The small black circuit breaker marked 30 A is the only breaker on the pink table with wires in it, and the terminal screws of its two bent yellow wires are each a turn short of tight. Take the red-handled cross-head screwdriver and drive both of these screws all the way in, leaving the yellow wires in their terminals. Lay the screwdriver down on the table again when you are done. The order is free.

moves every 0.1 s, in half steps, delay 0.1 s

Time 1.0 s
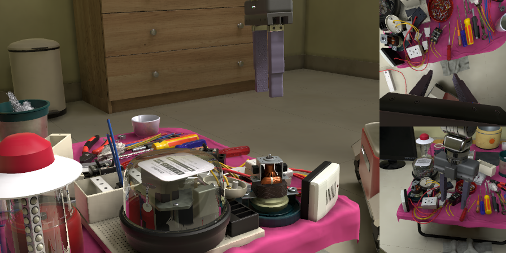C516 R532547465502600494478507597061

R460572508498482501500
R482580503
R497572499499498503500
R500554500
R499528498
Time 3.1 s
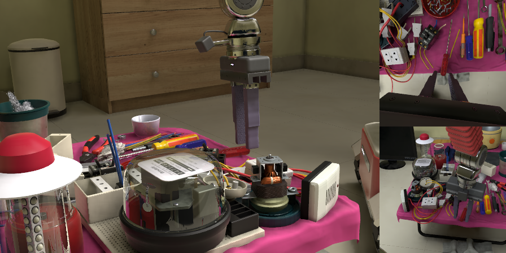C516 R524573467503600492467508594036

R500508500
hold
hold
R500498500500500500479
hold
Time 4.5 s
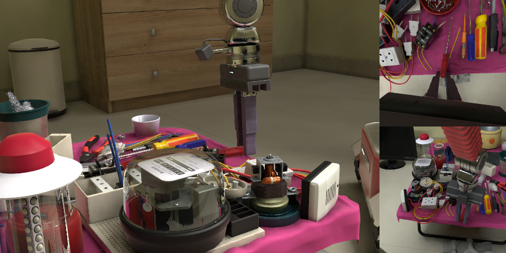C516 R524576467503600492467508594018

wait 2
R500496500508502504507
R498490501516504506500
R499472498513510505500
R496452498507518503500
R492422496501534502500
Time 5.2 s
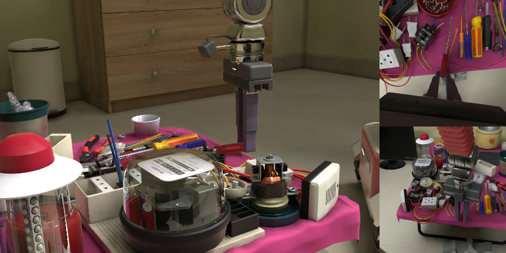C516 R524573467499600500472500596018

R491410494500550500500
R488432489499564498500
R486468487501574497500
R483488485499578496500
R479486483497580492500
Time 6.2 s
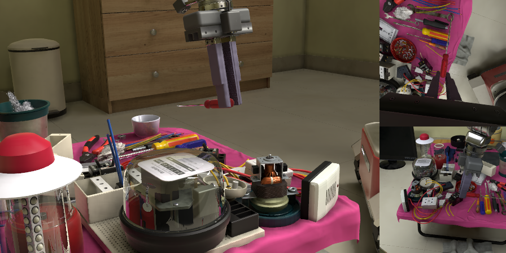C516 R515548460513597481582500557018

R485428486449578479500
R488436489452570487500
R493446493458562495500
R497452495460556498500
R497456499462550502500
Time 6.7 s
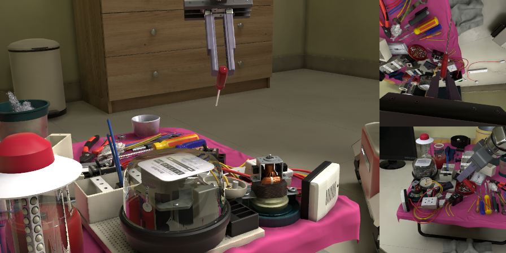C516 R512533457498579438600500498018

R497460499465546505500
R499472498462544509500
R497492499456540514500
R497514499452532519500
R497528502453524520500
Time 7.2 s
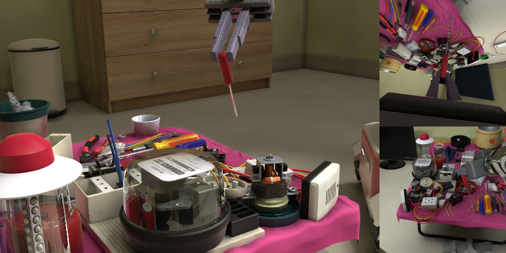C516 R511527457467552421592500461018

R498532501456516521500
R500526500460512520500
R502516499465510519500
R502504499473508517500
R500500500482504510500
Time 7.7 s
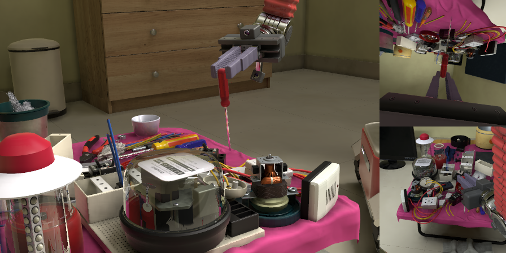C516 R511534457451515414587499450018

R500506500492502506500
R502516499
R502514499
hold
hold
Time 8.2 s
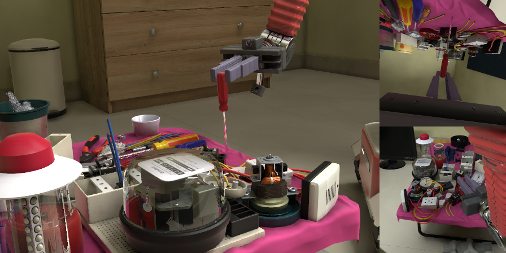C516 R511535457449507414586500449018

hold
R508508504
R510510510
R515512519505500497500
R522512528507500495507
R529514538508500494507
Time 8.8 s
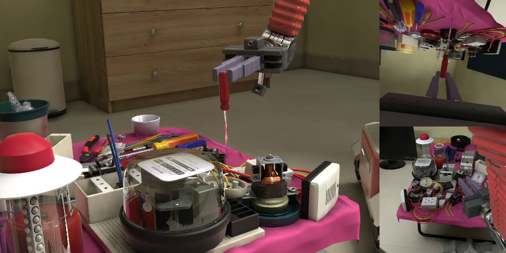C516 R512535460448508415585500448019

R530518543508498494500
R525520536515498490500
R517518525524498486500
R510514510535498481500
R507510503540498477500
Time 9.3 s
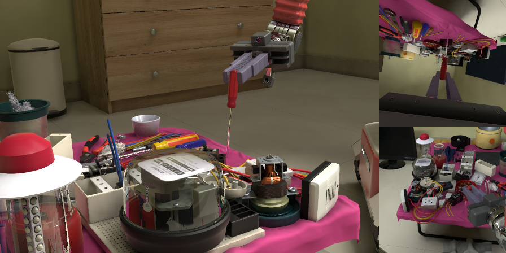C516 R517539469449521417585500448019

R503506498543498475500
R503506498542498473500
R502504499541498474507
R503504501542500476500
R503504501542500476500
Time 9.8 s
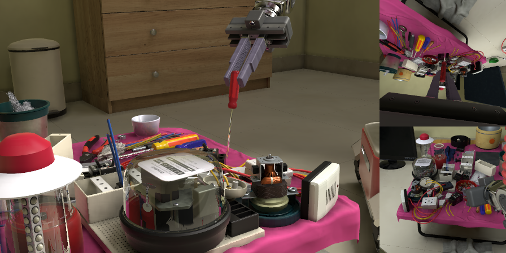C516 R518541469459560431586500448017

R501504502543500475500
R501504502541500474500
R503506501539500475500
R503506501534500479500
R503504501529498482500
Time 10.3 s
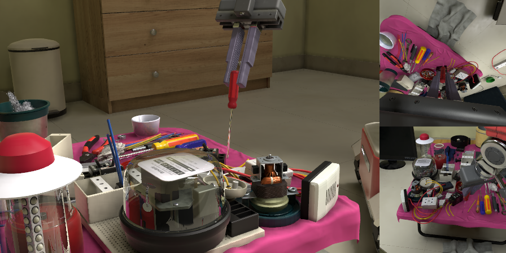C516 R518542469475587457585499448017

R501504502523498487500
R500504500519500489500
R503506501518502490500
R502506499516500491500
R502510499514500493500
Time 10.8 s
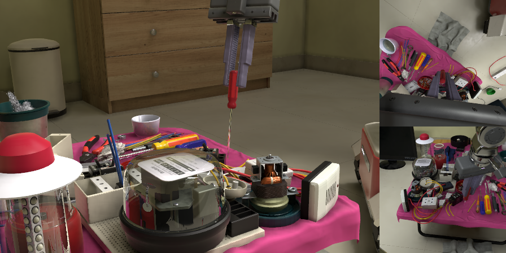C516 R518543469485595473586499448017

R500510500511500495500
R503510501
hold
hold
hold
R498486494504494499490
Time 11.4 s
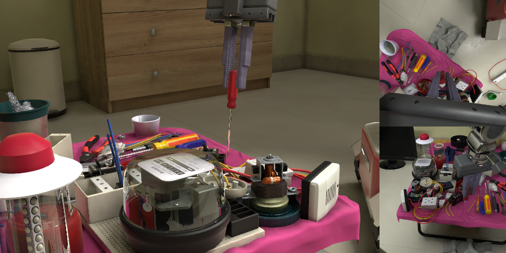C516 R518543469488597479586499449017

R495462486509486499500
R491438477511476498500
R488430469512470496500
R483442451514464495500
R481462433517458496500
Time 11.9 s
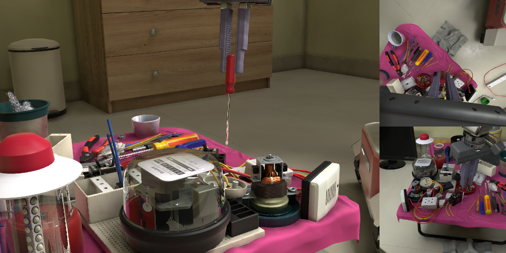C516 R516533465492598484592502462016

R479478424519454496500
R478482423519456496500
R481486433515462497500
R485490447512472499500
R492502471506484501500
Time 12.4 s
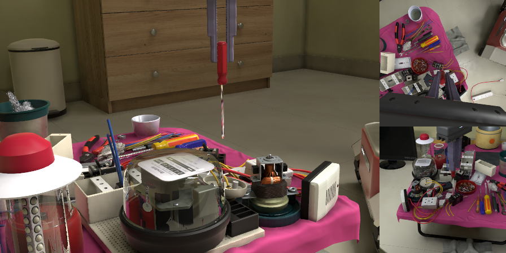C516 R510527447499600498600501499016

R496510488
R500510500
hold
hold
R498496501499462498500
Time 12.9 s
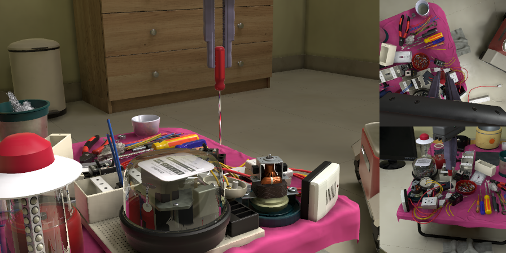C516 R509529443499600501600501506016

R498498501499422496500
R497498499499402498500
R498498497499400498500
R499498498500398500500
R501500497500398500500
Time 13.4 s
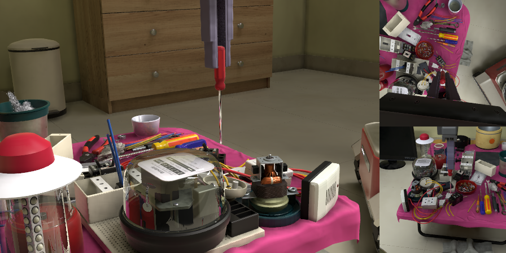C516 R509528443500600500578500563016

R499498496500398500500
R501498497500398500500
R501498497500398500500
R501496497499398498500
R501496497499398498500
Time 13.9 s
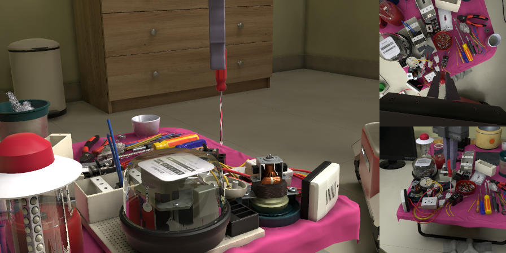C516 R509529442500600500497500600016

R501498497500398500500
R502498496498398501500
R503498498500398500500
R503500498500410500500
R502504499500446500500
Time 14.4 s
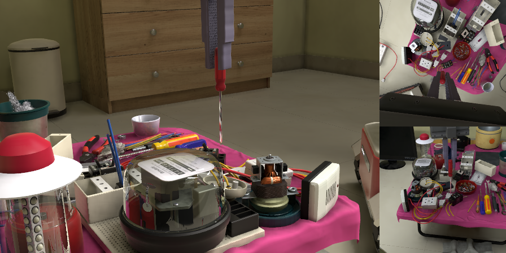C516 R509529441500600500419500559016

R502506499
hold
R500500500500500500500
hold
hold
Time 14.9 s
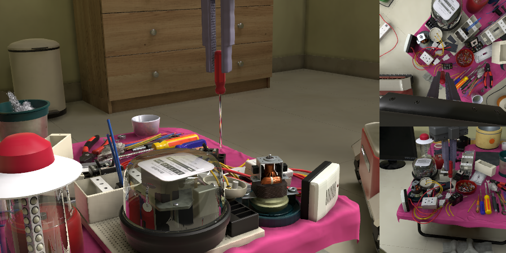C516 R509530441500600500408500538016

R502498499500460500500
R504498499500418500500
R504500499500400500500
R503500501499400498500
R503500501499398498500
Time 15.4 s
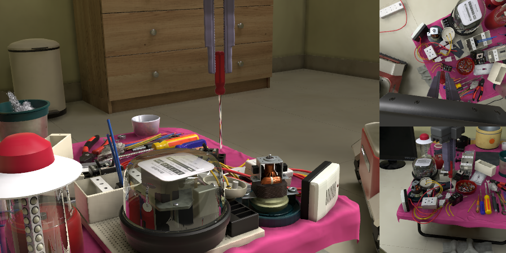C516 R509531441500600500400500493016

R503500501498398501500
R503500501498398501500
R503500501500398500500
R501500502500398500500
R501500502500400500500
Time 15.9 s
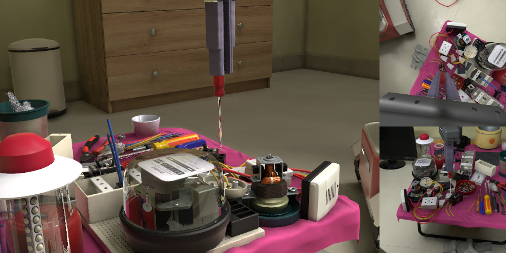C516 R510531441500600500444500417016

R499500503499400498500
R499502503499420498500
R501508502498458501500
R503508501
hold
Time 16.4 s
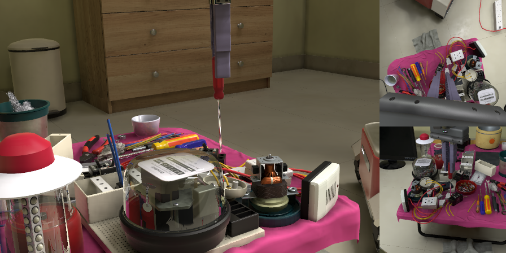C516 R510533442500600500513500401016

R500498500
hold
hold
R500506500
R501516502502500499500
R501514502
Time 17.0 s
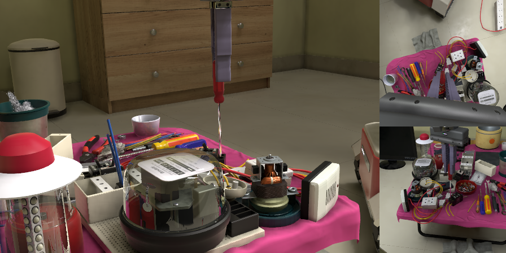C516 R510535442500600500513500401016

hold
hold
R500494500
R500490500
R500496500
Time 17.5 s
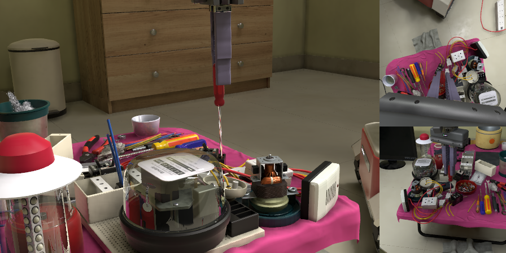C516 R510535442500600500513500401016

R500508500
R500508500
hold
hold
R502504499498540501500
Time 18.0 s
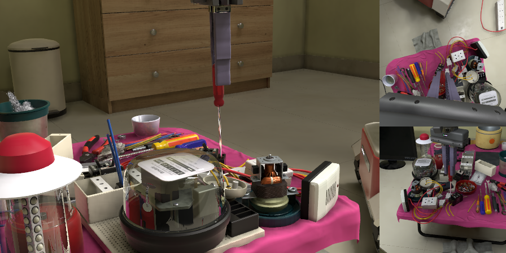C516 R510536442501600501513500401016

R501504497498580501500
R501504497500600500500
R499504496501602502500
R501504497501604502500
R501504497501604502500
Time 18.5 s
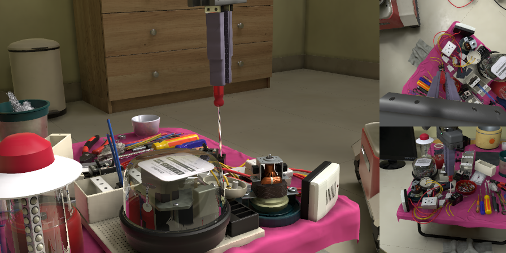C516 R510536441501600500445501417016

R499504498498604501500
R499504498501602502500
R498504497501602502500
R497504499501604502500
R497504499498604501500
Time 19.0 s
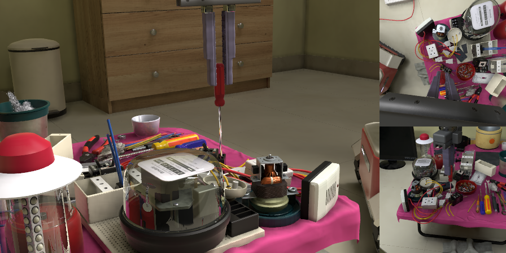C516 R509536440500600501400500493016

R498504501499604503500
R497504499501602502500
R498504501501602502500
R497504502499604503500
R498504504499604503500
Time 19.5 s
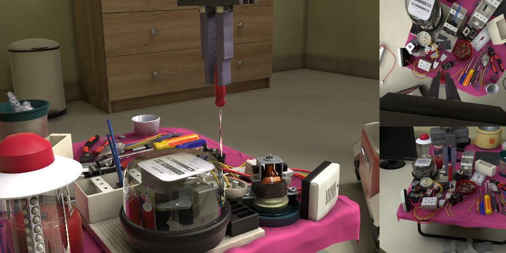C516 R508536441500600500433500574016

R498504504498604501500
R499500503499584503500
R500492500501546502500
R500488500500496500500
R499488498500446500500
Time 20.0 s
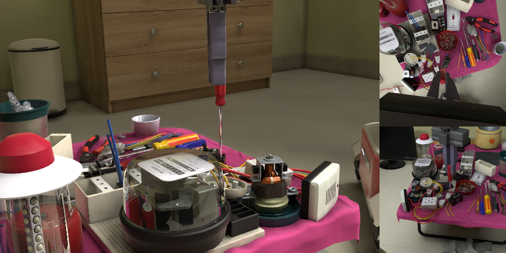C516 R508535441500600500492500600016

R501494497500414500500
R502496496500400500500
R503496498499398498500
R503496498497398499500
R503496498498400501500
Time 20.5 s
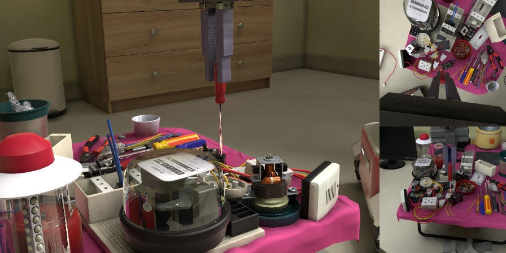C516 R509534441500600500424500564016

R503496501500400500500
R504498499500398500500
R504498499500398500500
R503498501500398500500
R504496502500398500500
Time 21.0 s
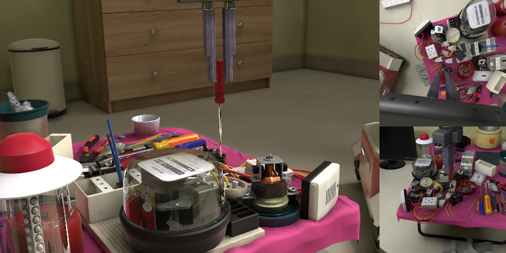C516 R509534440500600500402500480016

R504498502499398498500
R501496502497398499500
R502498503500398500500
R502496503498398501500
R502498503500398500500
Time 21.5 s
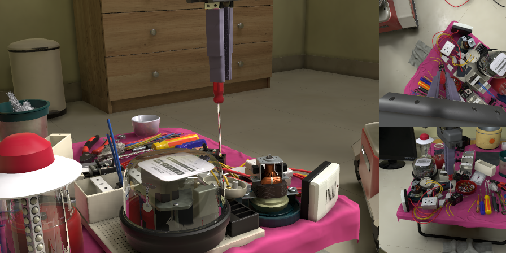C516 R510534441500600500457500410016

R501498504499402498500
R499504503500432500500
R501510502500470500500
R503510501
hold
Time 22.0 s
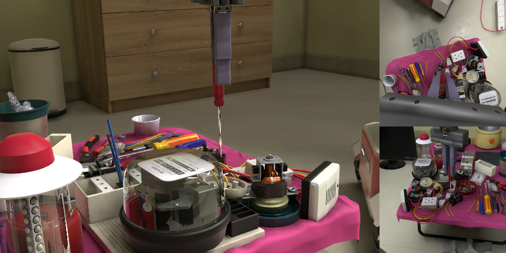C516 R510535442500600500513500401016

hold
R502496499
R501490497
R499496498
R500506500500500500500
hold
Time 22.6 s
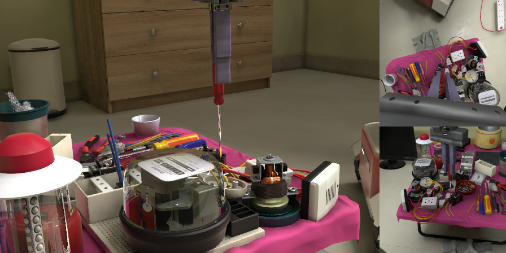C516 R510535441500600500513500401016

hold
R502504499498540501500
R501504497500580500500
R499504496501600502500
R499504496501602502500
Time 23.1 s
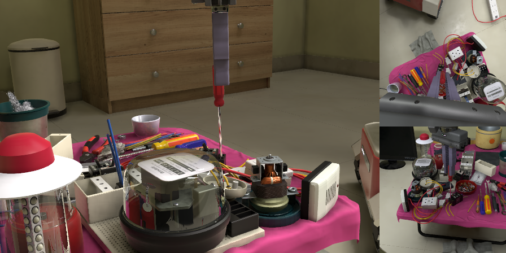C516 R510536441501600500487500401016

R501504497499602503500
R499504498499602503500
R499506498501602502500
R496508498500602500500
R497510499501602502500
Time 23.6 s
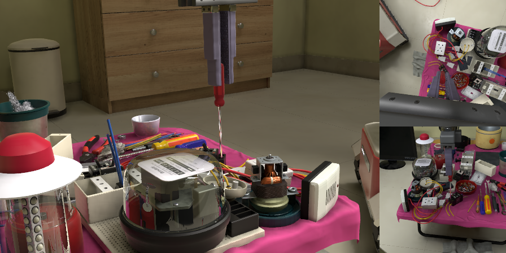C516 R510536440501600500414500449016

R499514498501602502500
R500516500501602502500
R498518501499602503500
R499520503499602503500
R499524503499604503500
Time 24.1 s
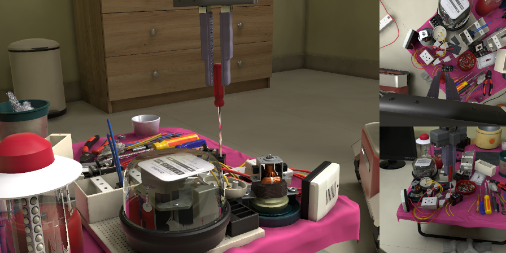C516 R508536440501600500406501535016

R502526503499604503500
R502526503499602503500
R503526505499602503500
R505528504499584503500
R505528504499546503500
